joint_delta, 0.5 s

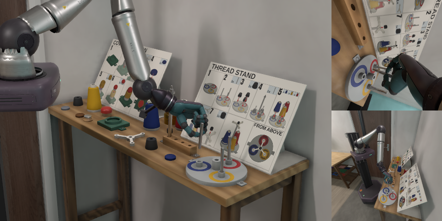R joints -34 65 -26 110 11 -43 -36, 596 24 106, 47 -58 -67, 77 64 -1, 0, tips 18 35 107, 19 55 108, 6 44 65, -10 42 57, -22 41 52. Torso joints 813. Base. Camera 359 -1384 674, 8 94 -32, 100 -9 0

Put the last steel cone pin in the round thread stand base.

R461551467505582447474500t500505497i501495497m500500500r500500500l500500500 B500500500
